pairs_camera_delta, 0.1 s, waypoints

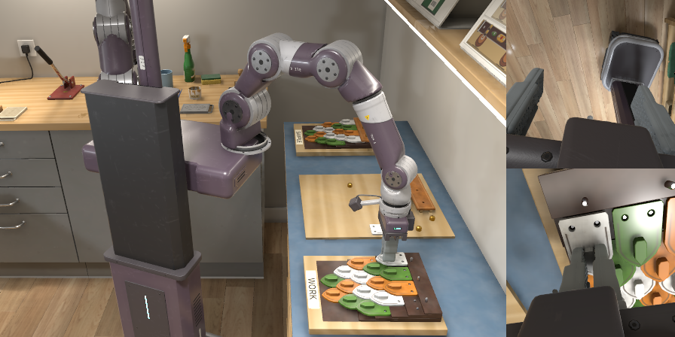R 323 204 1257, 2 88 48, -4 48 -88, 11. L -423 -296 1810, 3 88 48, 92 16 -35, 94. Base. Camera 849, -3 -88 -47

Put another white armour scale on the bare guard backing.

R: position x=+0 y=+5 z=+2 rotation rx=-0.5 ry=-0.6 rz=-0.5 grip=-11 | L: position x=+0 y=+0 z=+0 | base forward=+0 left=+0 turn_left=+0.1
